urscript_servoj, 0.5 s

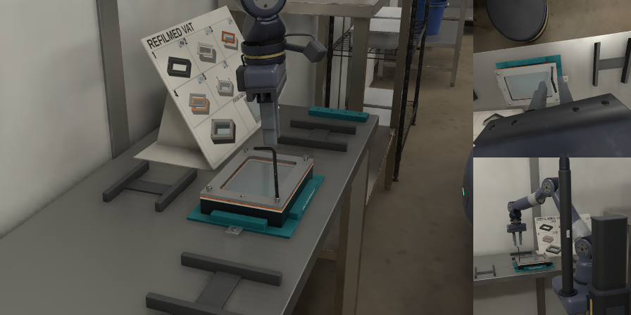R joints -34 42 64 3 79 -156, 485 299 1030, -10 -1 -100, -16 99 0, 24. Torso joints 533. Base. Camera 220 1150 1382, 33 -85 -40, -94 -35 -1
servoj([-0.5938, 0.7411, 1.1171, 0.0449, 1.3703, -2.7171])
rq_move(200)
set_torso([0.533])
set_base([0.000, 0.000, 0.0000])

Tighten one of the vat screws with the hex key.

servoj([-0.5968, 0.7474, 1.1461, 0.0465, 1.3317, -2.7137])
